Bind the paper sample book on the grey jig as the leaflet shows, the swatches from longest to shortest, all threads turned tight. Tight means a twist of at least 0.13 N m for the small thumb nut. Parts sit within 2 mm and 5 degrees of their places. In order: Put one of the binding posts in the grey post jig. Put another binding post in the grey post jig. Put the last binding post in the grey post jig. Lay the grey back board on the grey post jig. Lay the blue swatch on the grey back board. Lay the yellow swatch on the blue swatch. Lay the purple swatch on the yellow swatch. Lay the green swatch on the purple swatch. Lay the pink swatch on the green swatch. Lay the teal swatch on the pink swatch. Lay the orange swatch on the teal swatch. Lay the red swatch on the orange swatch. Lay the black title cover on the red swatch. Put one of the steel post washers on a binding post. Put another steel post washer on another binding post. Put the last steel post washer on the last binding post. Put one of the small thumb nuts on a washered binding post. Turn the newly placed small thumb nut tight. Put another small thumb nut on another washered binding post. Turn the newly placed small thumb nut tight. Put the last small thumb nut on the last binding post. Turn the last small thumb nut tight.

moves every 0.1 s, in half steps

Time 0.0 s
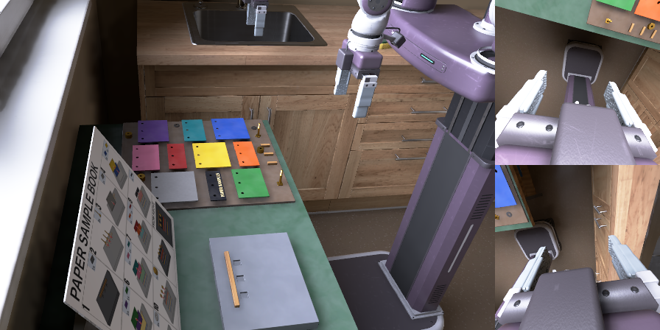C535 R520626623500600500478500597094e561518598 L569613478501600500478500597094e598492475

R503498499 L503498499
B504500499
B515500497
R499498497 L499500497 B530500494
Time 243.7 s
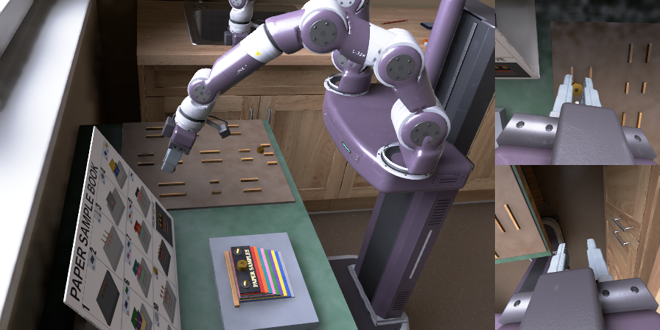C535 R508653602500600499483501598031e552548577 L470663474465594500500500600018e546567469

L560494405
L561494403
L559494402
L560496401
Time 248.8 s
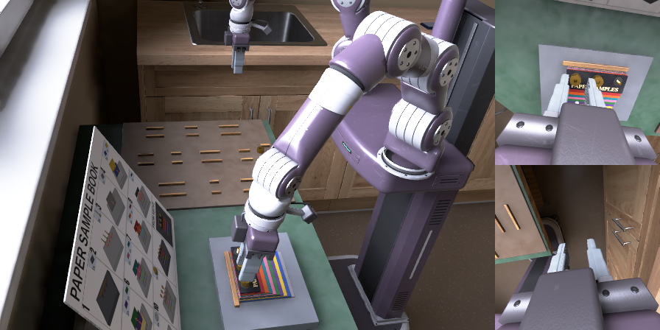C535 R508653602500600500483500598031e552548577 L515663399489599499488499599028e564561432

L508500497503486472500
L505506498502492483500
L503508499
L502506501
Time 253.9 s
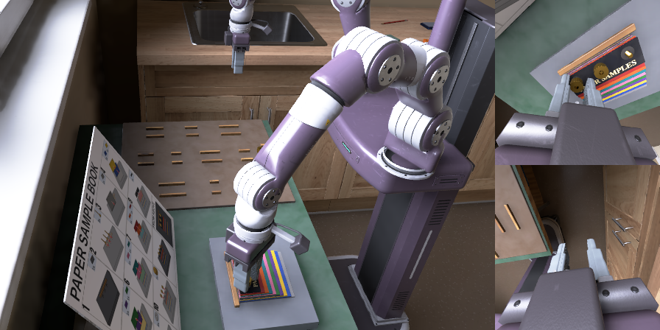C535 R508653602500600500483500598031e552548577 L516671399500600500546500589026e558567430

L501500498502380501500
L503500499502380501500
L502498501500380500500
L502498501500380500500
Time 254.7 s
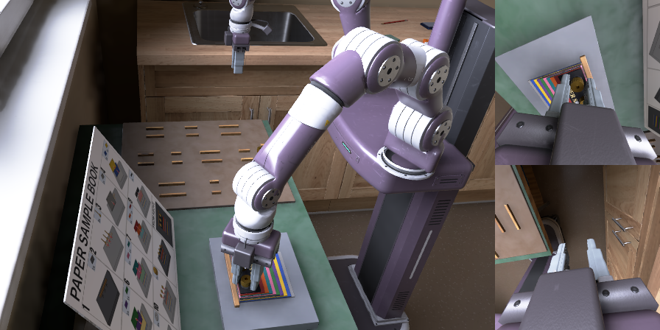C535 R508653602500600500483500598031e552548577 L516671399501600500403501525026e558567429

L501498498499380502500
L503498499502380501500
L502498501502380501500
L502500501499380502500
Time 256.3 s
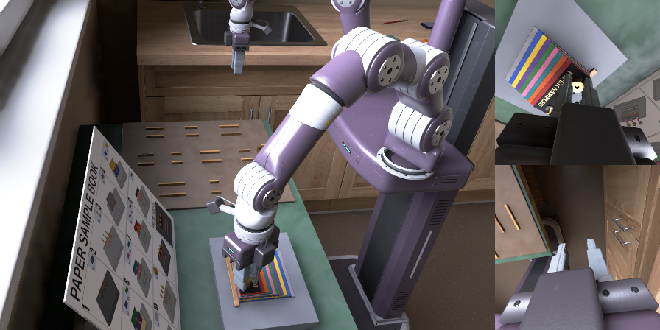C535 R508653601500600500483500598031e552548577 L516671399500600500417500444018e558567429

L500498500500620500500
L500498500500620500500
L500498500500620500500
L500498500500620500500
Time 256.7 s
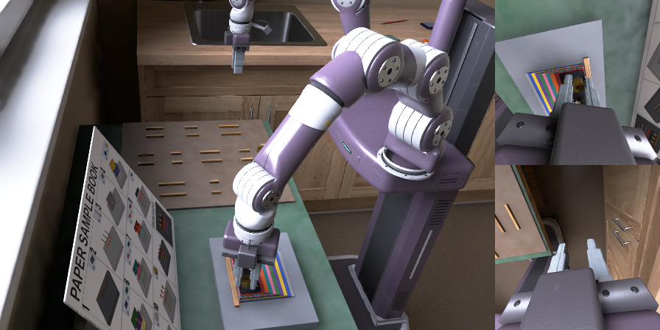C535 R508653602500600500483500598031e552548577 L516671399501600500405500530018e558567429

L500498500499620502500
L500498500499620502500
L502498501498618499500
L502498501498622499500
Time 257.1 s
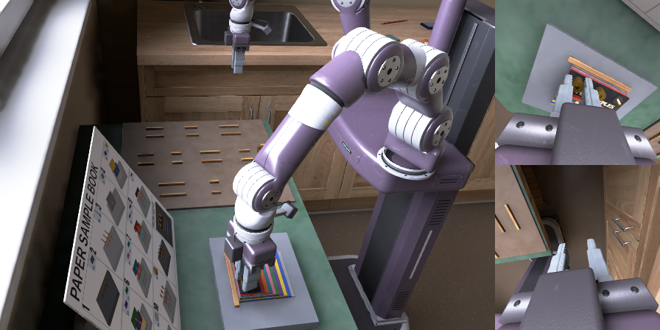C535 R508653602500600500483500598031e552548577 L516671399500600500464500593018e558567429

L502498501500622500500
L502498501500618500500
Re500498500 L502498501500618500500e504506502
L502498501500620500500
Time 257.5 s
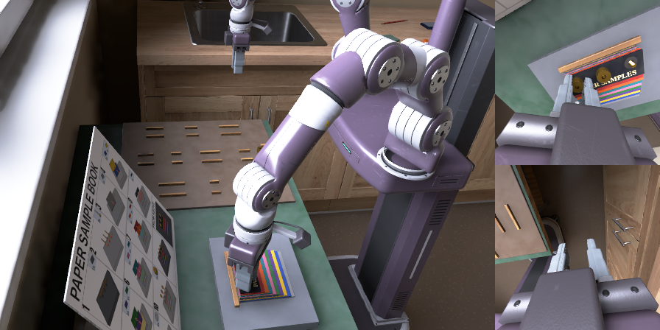C535 R508653601500600500483500598031e552548577 L516671399500600500550500587018e558568429

L502498501500622500500
L500498500500620500500
L502498501499622502500
L502498501499620502500
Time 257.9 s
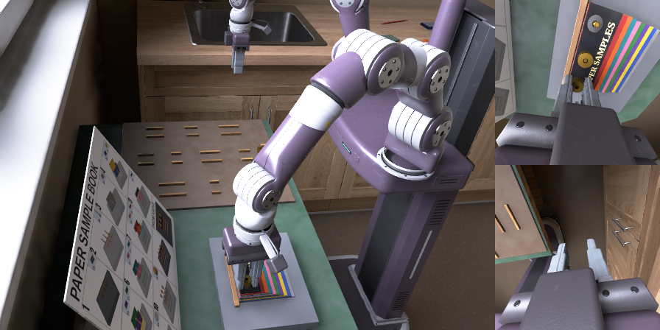C535 R508653601500600500483500598031e552548578 L516671399500600500599500515018e558568430

L502498501499620502500
L500498500498620499500
L500498500500614500500
L500498500500572500500
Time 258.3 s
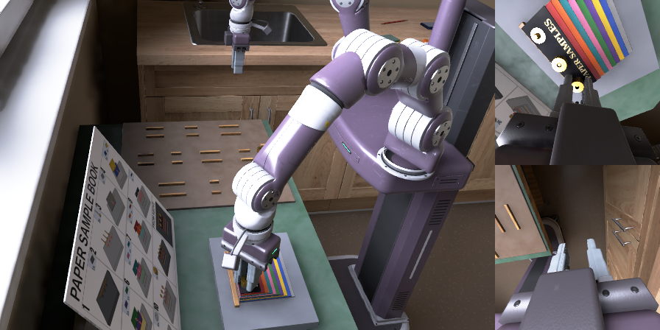C535 R508653602500600500483500598031e552548577 L516671399501600500578500437018e558568430

hold
L502498501
hold
L502498501499500502510
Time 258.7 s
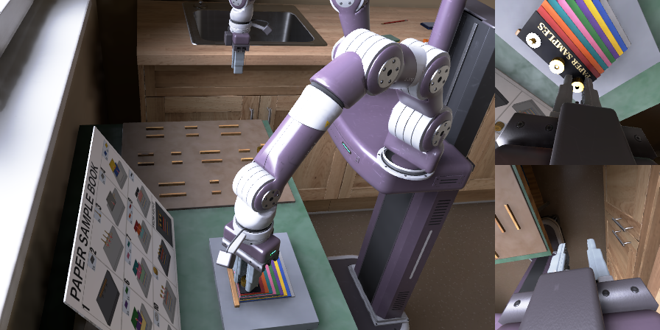C535 R508653602500600500483500598031e552548578 L516671399500600500575500434018e558568430

L502498501499500502508
hold
hold
L502498501502492501500
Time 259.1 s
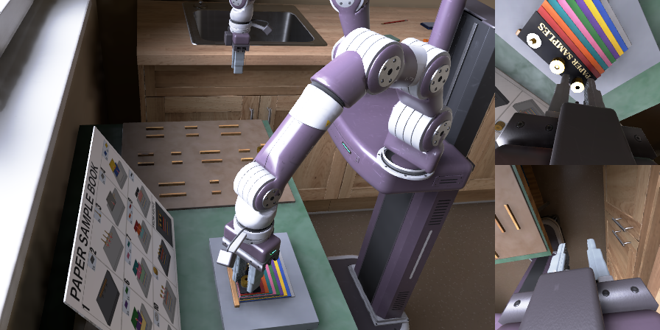C535 R508653602500600500483500598031e552548578 L516671399500600500575500434026e558568430

L502498501502450501500
L503498499500406500500
L503498499500384500500
L500498500502380501500
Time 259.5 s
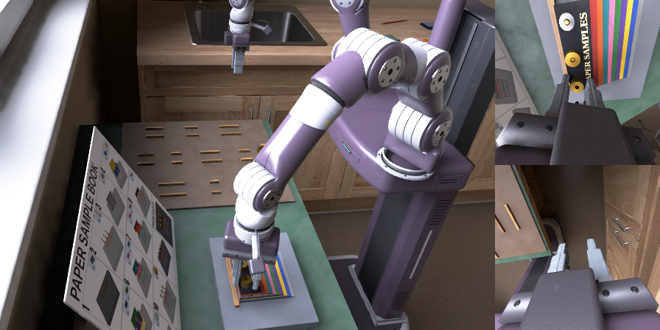C535 R508653602500600500483500598031e552548577 L516671399500600500600500497026e558568430

L500498500502382501500
L502498501500380500500
L502498501500378500500
L502498501502378501500
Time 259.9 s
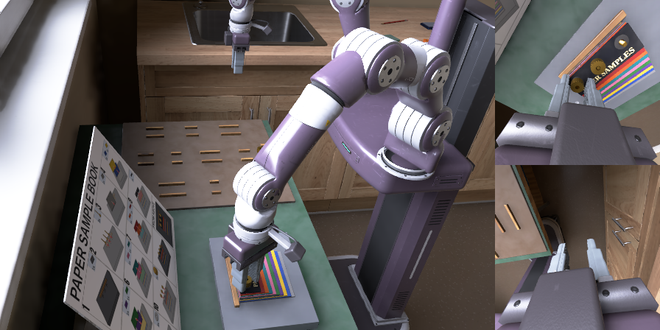C535 R508653602500600500483500598031e552548577 L515671399500600500565500576026e558568430

L503498499502380501500
L503500499500380500500
L502500501500380500500
L502498501502380501500
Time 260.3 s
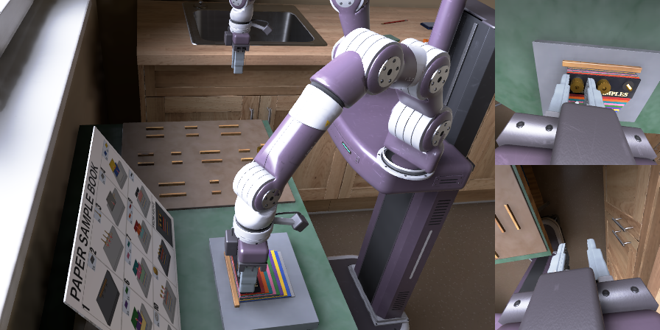C535 R508653602500600500483500598031e552548577 L516671399500600500481500598026e558568430

L502498501502380501500
L502498501502378501500
L502498501500378500500
L503498499500380500500
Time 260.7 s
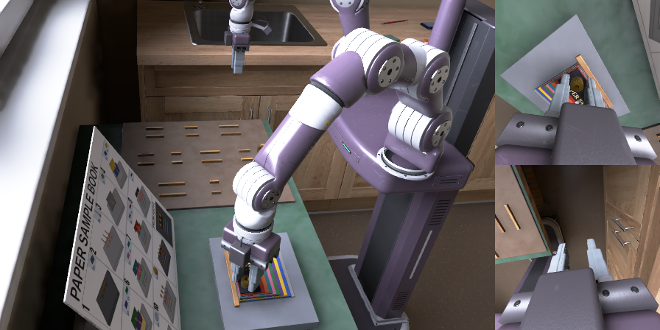C535 R508653602500600500483500598031e552548577 L516671399501600500411501546026e558568430

L502498501501382503500
L502498501501380503500
L503498499500380500500
L501500498500380500500
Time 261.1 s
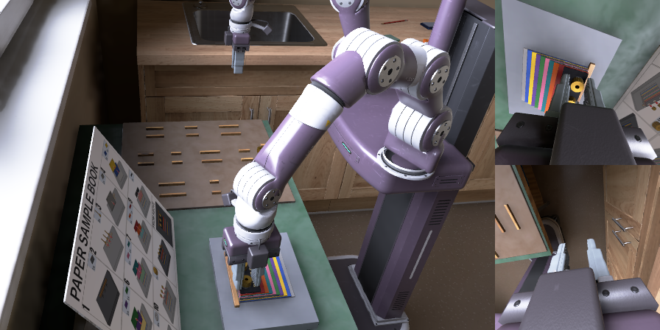C535 R508653602500600500483500598031e552548577 L516671399500600500408500460026e558567430

L500500500502380501500
L502498501501380503500
L502496501499380502500
L502498501500388500474
